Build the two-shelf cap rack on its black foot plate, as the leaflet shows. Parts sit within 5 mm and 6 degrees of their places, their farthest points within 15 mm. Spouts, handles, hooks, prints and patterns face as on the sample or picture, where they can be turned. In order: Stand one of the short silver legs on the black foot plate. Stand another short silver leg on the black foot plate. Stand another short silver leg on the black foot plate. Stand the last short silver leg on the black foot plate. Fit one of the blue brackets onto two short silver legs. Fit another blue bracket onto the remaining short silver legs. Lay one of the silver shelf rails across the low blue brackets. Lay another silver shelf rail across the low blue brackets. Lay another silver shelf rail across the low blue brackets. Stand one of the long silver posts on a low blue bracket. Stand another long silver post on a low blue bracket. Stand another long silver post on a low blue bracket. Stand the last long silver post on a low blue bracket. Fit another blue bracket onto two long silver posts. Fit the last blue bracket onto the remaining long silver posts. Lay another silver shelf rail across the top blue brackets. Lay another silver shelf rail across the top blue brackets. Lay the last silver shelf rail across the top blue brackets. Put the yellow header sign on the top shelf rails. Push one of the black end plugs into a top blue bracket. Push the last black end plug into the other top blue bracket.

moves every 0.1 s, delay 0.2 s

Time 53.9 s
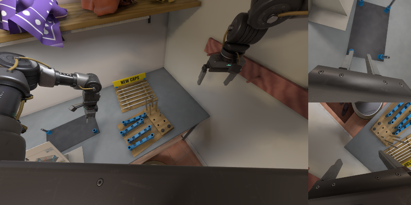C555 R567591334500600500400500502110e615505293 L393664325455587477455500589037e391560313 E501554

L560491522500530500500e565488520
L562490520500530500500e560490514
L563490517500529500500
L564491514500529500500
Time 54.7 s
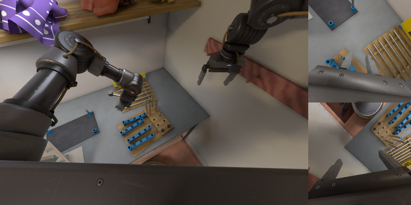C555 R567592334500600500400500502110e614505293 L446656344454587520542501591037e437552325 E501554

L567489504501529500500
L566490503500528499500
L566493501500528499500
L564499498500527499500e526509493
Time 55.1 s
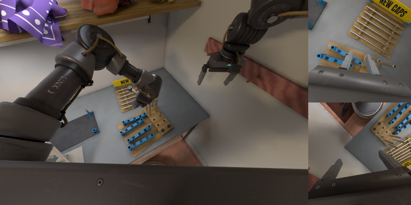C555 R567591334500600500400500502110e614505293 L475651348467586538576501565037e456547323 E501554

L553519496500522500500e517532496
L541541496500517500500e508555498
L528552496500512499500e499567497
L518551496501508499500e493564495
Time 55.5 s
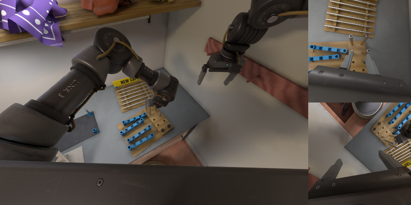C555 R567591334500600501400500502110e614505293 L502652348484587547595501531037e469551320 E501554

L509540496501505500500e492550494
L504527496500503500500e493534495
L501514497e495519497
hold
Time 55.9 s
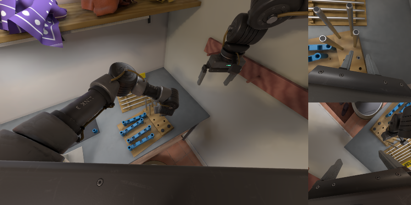C555 R567592334500600500400500502110e615505293 L512671347491587549599501517037e469575317 E501554

hold
L498501498
hold
hold
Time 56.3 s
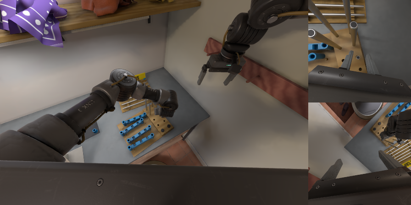C555 R567591334500600501400500502110e614505293 L513675347492587549599501516037e468580317 E501554

L498500497
hold
hold
L499500498
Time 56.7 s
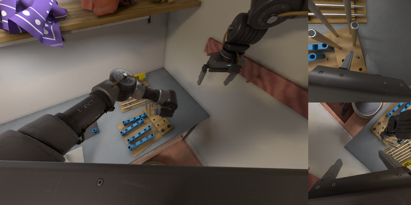C555 R567591334500600500400500502110e615505293 L512675347492587549599500516037e468580317 E501554

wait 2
L500508498
L500515499501500500500e498516496
L500520499e496522494
L499520499e496520494
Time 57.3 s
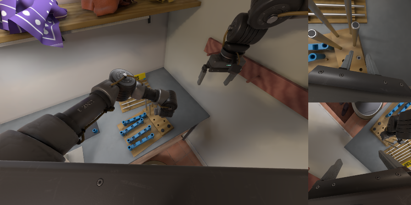C555 R567591334500600500400500502110e615505293 L512676347492587549599500516037e468580316 E501554

L499518498e498517494
L500513497e499513495
L499507497
L499502498
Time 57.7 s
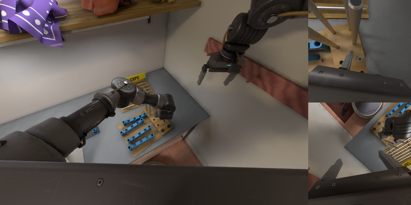C555 R567591334500600500400500502110e615505293 L512684348492586550599500516037e467589314 E501554

hold
L499500498500500500463
hold
hold
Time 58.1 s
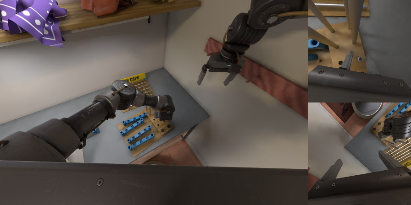C555 R567591334500600500400500502110e614505293 L512686348492586550599500516037e467591313 E501554

hold
hold
hold
hold
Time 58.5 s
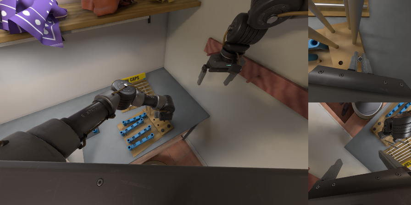C555 R567591334500600500400500502110e614505293 L512686348492586550599500515011e467590313 E501554

hold
L500489498
L499477498
L497468498
L493462498500499500500
L486452500500498500500e488466514
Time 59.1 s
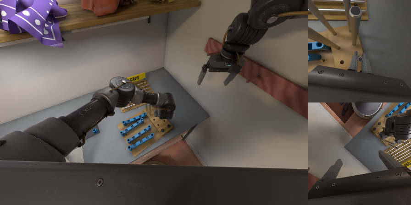C555 R567592334500600500400500502110e614505293 L512680348492586550599500515011e466588315 E501554

L480444502500497500500e489447516
L477440502500497501500e491429515
L474442501499496501500e493423508
L466450501499494501500e485432504
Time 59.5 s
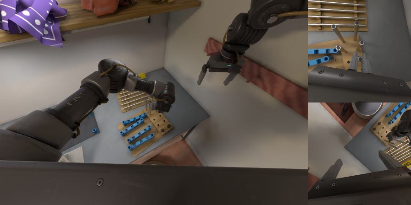C555 R567592334500600500400500502110e615505293 L506658349492586550598499518011e461572320 E501554

L457465500499492501500e479448501
L447491499500489500500e471475503
L439513498500486500500e465501506
L435525495499484500500e463516507
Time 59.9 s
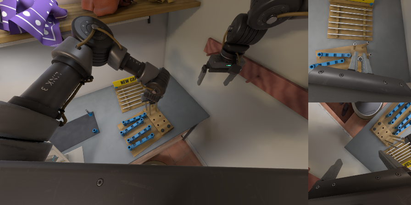C555 R567592334500600500400500502110e614505293 L490640350486586549596500527011e456542323 E501554

L437526491499483501500e463520506
L438524487500481501500
L438523484501479501500
L439523481500477500500
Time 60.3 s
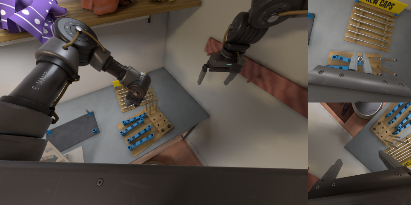C555 R567591334500600500400500502110e615505292 L463649348475587543587500549011e442544324 E501554

L440523478500475500500
L441523475500473500500e467519497
L441523471500472501500
L444522468500471501500
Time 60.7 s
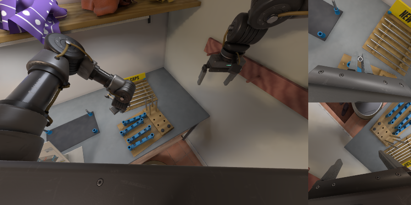C555 R567591334500600500400500502110e615505293 L437659340462586533564499577011e426553325 E501554

L446521466500469500500
L450520465500470500500
L457518467500473500500
L469514475500480500500
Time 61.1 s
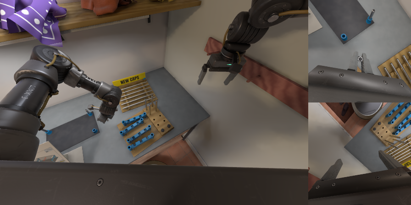C555 R567591334500600501400500502110e614505293 L412668327451586513524500597011e410561322 E501554

L480509484500487500500
L491504491500493501500
hold
hold
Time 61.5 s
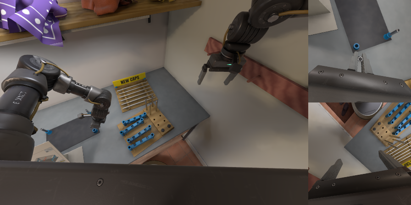C555 R567591334500600500400500502110e615505293 L400674318450587499498500600011e398566317 E501554

hold
hold
hold
hold
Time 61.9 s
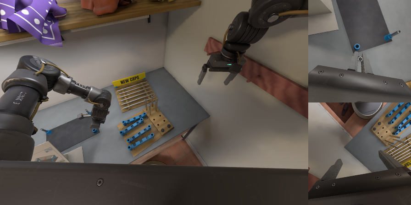C555 R567591334500600500400500502110e614505293 L400674317449586499497500600011e397567316 E501554

L501500499
hold
hold
hold
L488503495
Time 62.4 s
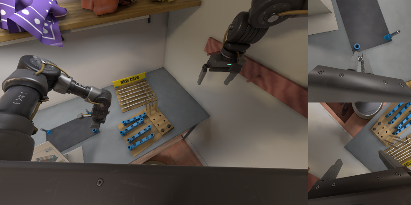C555 R567591334500600500400500502110e614505293 L400674318449586499497500600011e398567317 E501554

L476506492
L472510491500500499500
L475514492e479512486
L485516494e487517489
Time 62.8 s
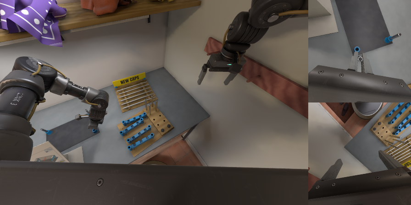C555 R567591334500600500400500502110e614505293 L395675316449586499497500600011e393567314 E501554

L495517497e498518495
L501517498
L501517498e506518499
L500519498e506520498
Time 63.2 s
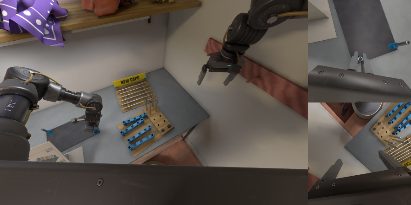C555 R567591334500600501400500502110e615505293 L389682315450587499497500600012e387573309 E501554

L499520498e503518497
L499512499e503510499
L500503499e503503501
hold
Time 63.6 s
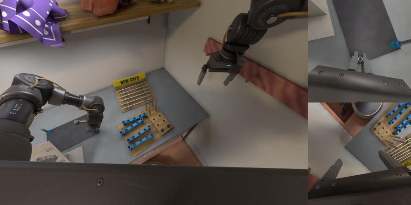C555 R567592335500600501400500502110e614505294 L388686315449586499497499600011e385579309 E501554

hold
L501501498500500500500
hold
hold
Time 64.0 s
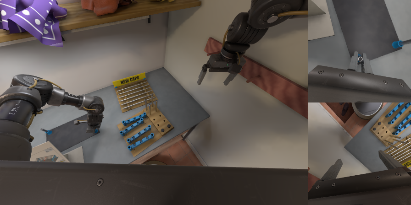C555 R567591334500600501400500502110e614505293 L389687315450586499497500600011e386579307 E501554

hold
L502502498500500500523
hold
hold
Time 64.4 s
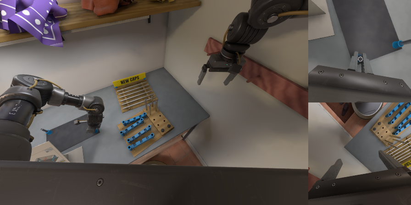C555 R567591334500600501400500502110e615505293 L389687315450586499497500600011e386579307 E501554

hold
hold
hold
L500498499
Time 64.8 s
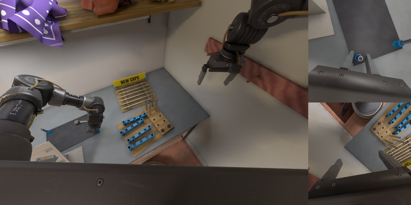C555 R567591334500600500400500502110e615505293 L389687315450586499497500600034e386579307 E501554

L500489499
L503478498500500499518
L516474494500498497500
L531476490500495495500
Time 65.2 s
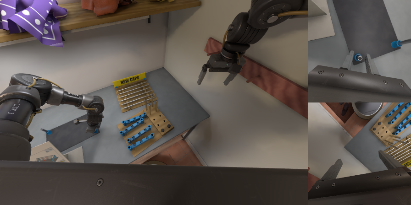C555 R567591334500600500400500502110e615505293 L389684315450587499497500600034e386578308 E501554

L548484487501492493500e523487517
L558494485501491491500e532492520
L563498484501490490500e531499517
L563499483501490490500e528505513
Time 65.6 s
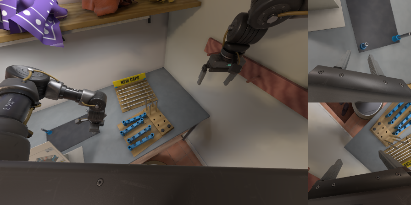C555 R567591334500600501400500502110e615505293 L405675311458591496489499599052e388572311 E501554

L563499483502490489500e529507511
L563499483502490489500e529507510
L562498483502490490500
L563498484503491490500
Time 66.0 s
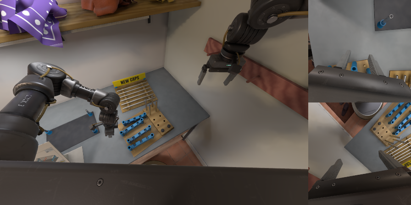C555 R567591334500600500400500502110e615505293 L432674305474596493474500597052e401573317 E501554

L563498484504491490500
L561498485504490490500e537506506
L556498486504491491500e539496508
L548498487503492492500e535495505
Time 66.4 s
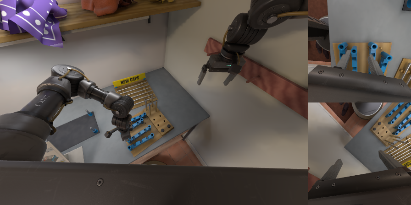C555 R567592334500600500400500502110e614505293 L459673298489599495461500592052e415577320 E501554

L537498490503494494500
L524499493502496496500
L511500496
hold
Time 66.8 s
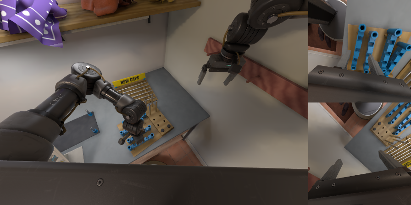C555 R567591334500600500400500502110e614505293 L477672294499600500451500587052e432577323 E501554

hold
hold
L499510498500500500487
L499520498
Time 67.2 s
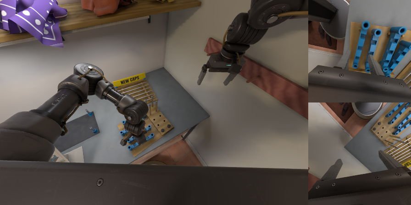C555 R567591334500600500400500502110e615505293 L480672294501600500450501587052e434578323 E501554

L499529498501500501500
L499533499
L499531499
L499526499500501500500
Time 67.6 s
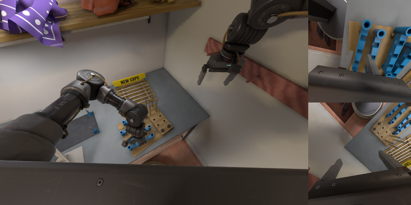C555 R567591334500600500400500502110e615505293 L479681294500600500451500587039e433584321 E501554

L500521498
L500516498
L500509498e498502499
Le499497501
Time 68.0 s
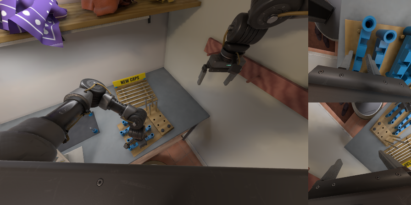C555 R567591334500600500400500502110e615505293 L479692294500600500451500587039e432593318 E501554

hold
L500500499500499500461
hold
hold
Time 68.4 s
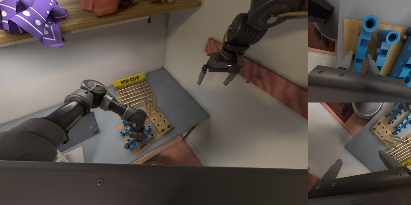C555 R567592334500600500400500502110e615505293 L479694294500600500451500587039e432594317 E501554

hold
hold
hold
hold
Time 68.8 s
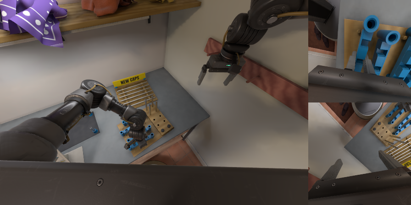C555 R567592334500600500400500502110e615505293 L479694294500600500451500587021e432594317 E501554

hold
L500489498
L499477499500501500500
L494466503500502500500
L486461508500504501500
L470468517500509501500e465463508
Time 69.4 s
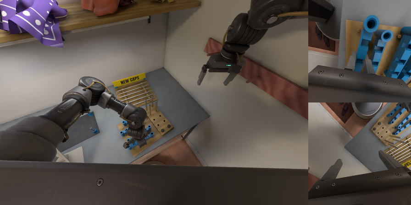C555 R567592334500600500400500502110e615505293 L479689294500600500451500587021e432591318 E501554

L454480526500514500500e446467500
L445491529500516500500
L441498528500517500500
L440501526500517500500
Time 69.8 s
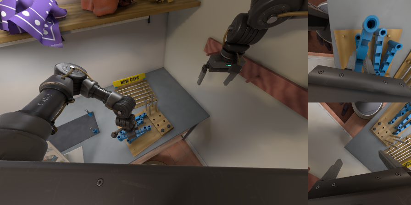C555 R567592334500600500400500502110e614505293 L463675304500600500466500594021e418576321 E501554

L439499524501518500500e444483477
L438498520501519500500
L438497517500519500500e453493470
L436497513500519501500
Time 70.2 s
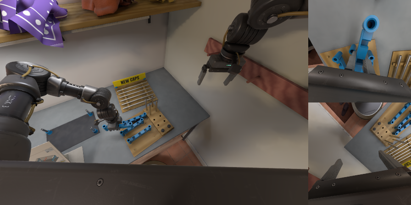C555 R567592334500600500400500502110e615505293 L441674314500600500488500599021e391569313 E501554

L434497510501519501500
L435498506501519500500e467495468
L435498502500519500500e471498468
L435497498500520501500
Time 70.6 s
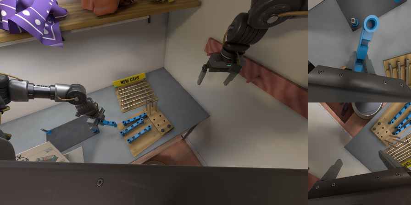C555 R567591334500600500400500502110e615505293 L410673321500600501519499598021e370564297 E501554

L436497494500520501500e479500470
L435498490500519500500
L435499486500519500500
L436499483501519501500
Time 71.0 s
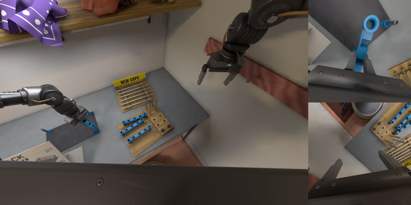C555 R567591334500600500400500502110e615505293 L386671321500600500543500590021e355563279 E501554

L438499480501518501500
L440498476500518500500
L441498473500518500500
L445499474500516501500
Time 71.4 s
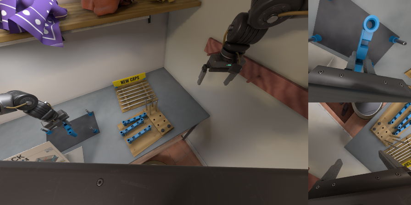C555 R567591334500600500400500502110e615505293 L358671314500600501566499575021e348561263 E501554

L451499475500514501500
L464499481500511501500
L478500487500507500500
L490500493
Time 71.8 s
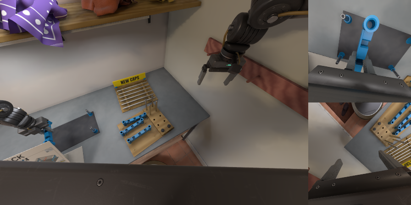C555 R567591334500600501400500502110e615505293 L332670302500600500583499556021e344561253 E501554

L498500497500501501500
hold
L501500499500500500500
hold
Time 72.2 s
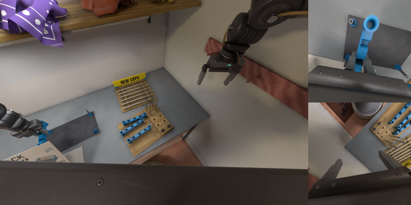C555 R567591334500600500400500502110e615505293 L328670300500600500585500552021e344561251 E501554

hold
L490501493
L480503487
L478507485
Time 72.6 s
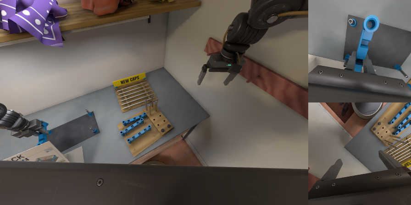C555 R567591334500600500400500502110e615505293 L328670300500600500585500552021e344561251 E501554

L481511487
L488514492
L496516497
L501516498
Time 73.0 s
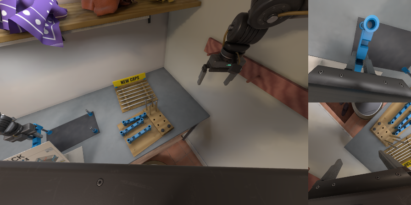C555 R567591334500600501400500502110e615505293 L319674295500600500585499552021e344562251 E501554

L501515498
L500517497
L498518497
L499512498
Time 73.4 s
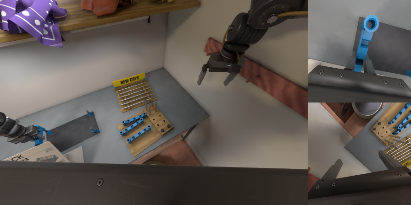C555 R567592335500600501400500502110e614505293 L317679295500600501585500552021e344565254 E501554

L500505498
hold
hold
hold
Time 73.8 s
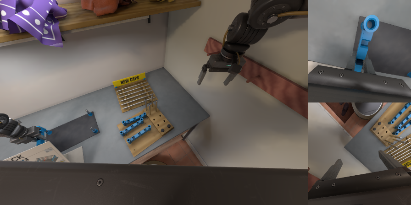C555 R567591334500600500400500502110e614505293 L318682294500600500585500552021e345567255 E501554

hold
hold
L501502499500500500523
hold
hold
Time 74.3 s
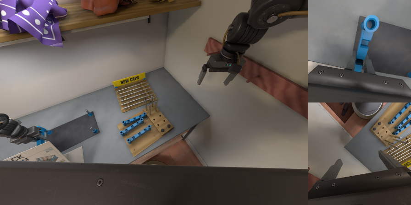C555 R567591334500600500400500502110e614505293 L318682294500600500585500552021e345567255 E501554

hold
L501498498
L501486498
L503473498500499500508
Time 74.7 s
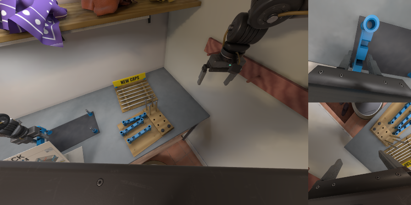C555 R567591334500600500400500502110e615505293 L318682295500600500585500552044e346567256 E501554

L515463500500496500500
L530458501500492500500
L545459501500487500500
L554464502499484500500
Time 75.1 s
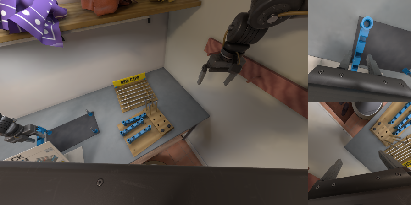C555 R567591334500600500400500502110e615505293 L319674294500600500585500553044e344562249 E501554

L558466503499483500500
L558466504500483499500
L558467503500483499500
L559470502499482499500
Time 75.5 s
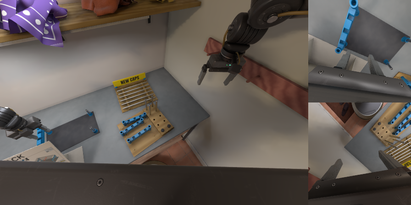C555 R567591335500600500400500502110e615505293 L339657296499600500573500569052e342558239 E501554

L562479503499481499500
L565491504499481499500
L567503504499481499500
L567512504500481499500e518499569
